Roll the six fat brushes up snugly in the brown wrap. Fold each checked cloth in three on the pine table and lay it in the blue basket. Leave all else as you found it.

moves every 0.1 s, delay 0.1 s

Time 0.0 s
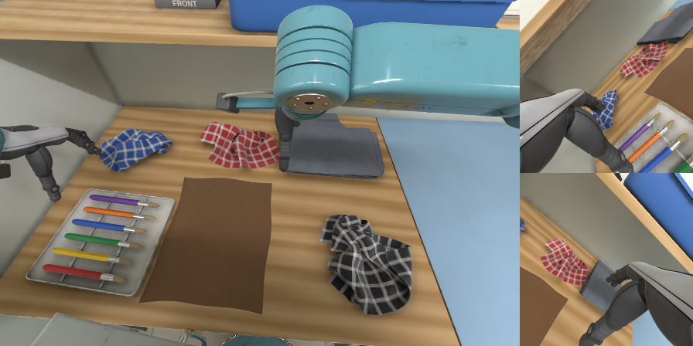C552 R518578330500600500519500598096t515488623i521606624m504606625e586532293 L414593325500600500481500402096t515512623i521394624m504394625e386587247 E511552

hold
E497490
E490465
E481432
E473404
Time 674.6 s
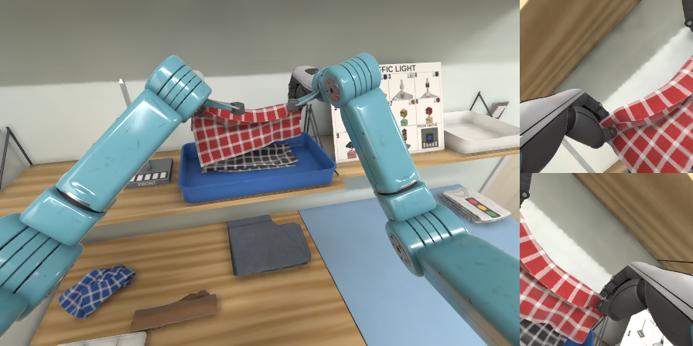C534 R526551403488582556482443580002t516540623i520557625m504557624e570575316 L468550390488582555519557420001t517460623i521444624m504444624e437558293 E487534

R495515525497500500500 L495515525497500500500e503479503
R495514522497500500500 L495515522497501499500e505482503
R496514518498500499500 L496514519498501499500e507487502
R496511513 L497511514498500500500e509490501
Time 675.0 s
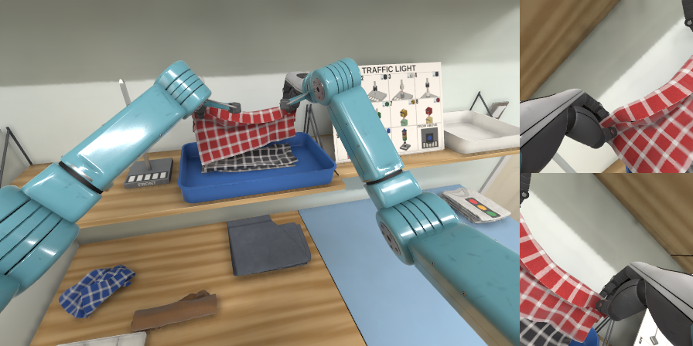C534 R524556412488585552481447582002t516540623i520557625m504557624e566571317 L466556399488585552519553418001t517460623i521444624m504444624e439551295 E487534

R498507509499500500500 L498507509499500500500e507493501
R500503505 L500503504e503496501
hold
hold
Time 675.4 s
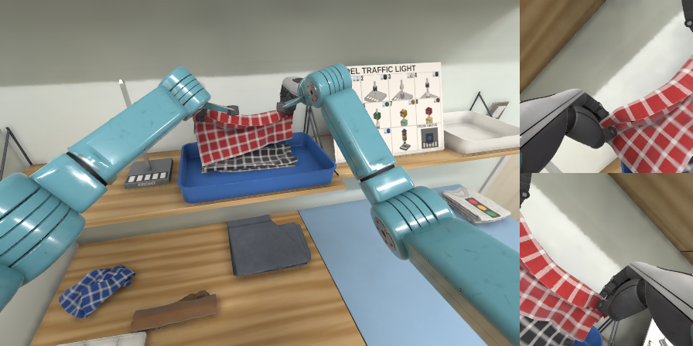C534 R524559415489585551481448583002t516540623i520557625m504557624e564570318 L466559402488585551519553417001t517460623i521444624m504444624e441549295 E487534

hold
hold
hold
hold
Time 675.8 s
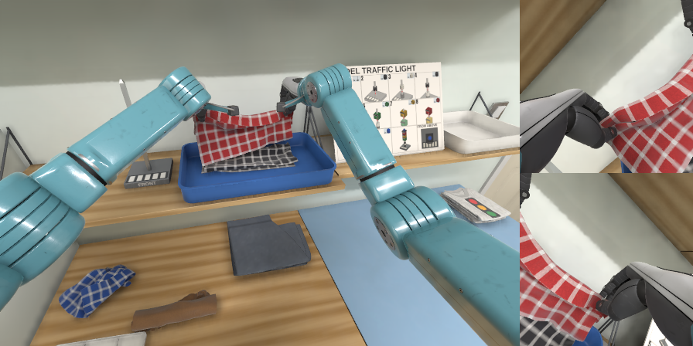C534 R523559415488585551481448583002t516540623i520557625m504557624e564570318 L466559402489585551519553417001t517460623i521444624m504444624e441549295 E487534

R499502500 L500501501
R499504501 L499503503
R499506503501500500500 L499504505e503496500
R499509504 L499506507501500500500e503495500
R498511505501500500500 L499507507e504496500
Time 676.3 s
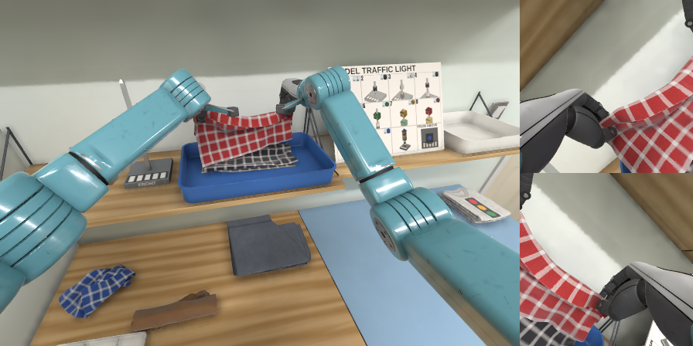C534 R523561416488585552481447583002t516540623i520557625m504557624e564571317 L465560404489585552519553417001t517460623i521444624m504444624e442547295 E487534

R498512505501500500500 L499508506501500501500e505498500
R498512504 L499509503e502499501
R498514503 L500510500499500500500
R499513502 L501510497498500499500
